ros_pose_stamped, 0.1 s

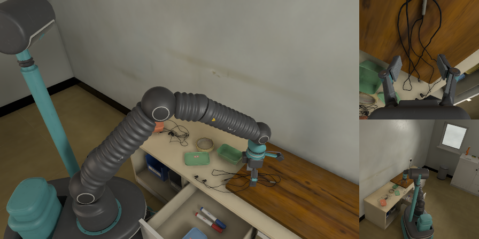R 681 86 443, 0 0 -100, -11 -99 0, 72. Camera 399 -596 1282, 0 79 -61, 100 -4 -4
pose: {position: {x: 0.6814, y: 0.0857, z: 0.4426}, orientation: {x: 0.998, y: -0.056, z: -0.001, w: 0.000}}
gripper: {position: 0.0721}

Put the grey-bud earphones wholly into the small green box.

pose: {position: {x: 0.6839, y: 0.0868, z: 0.4313}, orientation: {x: 0.999, y: -0.045, z: -0.002, w: 0.001}}
